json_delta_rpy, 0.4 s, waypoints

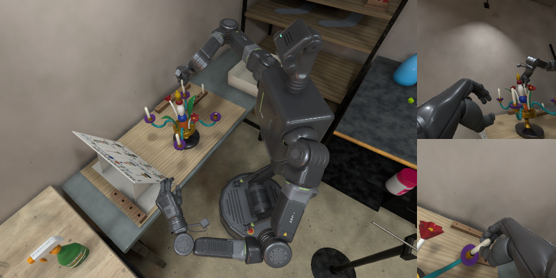R 382 -378 1119, 10 -8 -99, 52 -85 12, 2, tips 17 38 123, 25 59 127, 6 52 125, -10 43 56, -21 39 53. L 464 166 1082, -10 -91 -41, -50 40 -77, 26, tips 15 -26 124, 24 -67 125, 7 -68 125, -10 -40 66, -21 -39 60. Base. Camera 349 559 1876, -5 -59 -80, -99 14 -4

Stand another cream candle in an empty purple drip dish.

{"right": {"position": {"x": 0.0, "y": 0.0, "z": -6.0}, "grip": 0.00, "thumb": {"thumb_x": -0.4, "thumb_y": 14.5, "thumb_z": -5.7}, "index": {"index_x": -2.8, "index_y": -10.5, "index_z": -3.3}, "middle": {"middle_x": -0.1, "middle_y": -2.8, "middle_z": -1.3}, "ring": {"ring_x": -0.1, "ring_y": -0.2, "ring_z": -0.1}, "little": {"little_x": 0.6, "little_y": 0.0, "little_z": 0.4}}, "left": {"position": {"x": 0.5, "y": -0.5, "z": -0.4}, "rotation": {"roll": -0.2, "pitch": -0.3, "yaw": 0.7}, "grip": 0.28, "thumb": {"thumb_x": -0.1, "thumb_y": -0.1, "thumb_z": 0.0}, "ring": {"ring_x": 0.0, "ring_y": 0.0, "ring_z": 0.1}, "little": {"little_x": 0.2, "little_y": 0.0, "little_z": 0.0}}, "base": {"forward": -0.1, "left": 0.0, "turn_left": 0.0}}
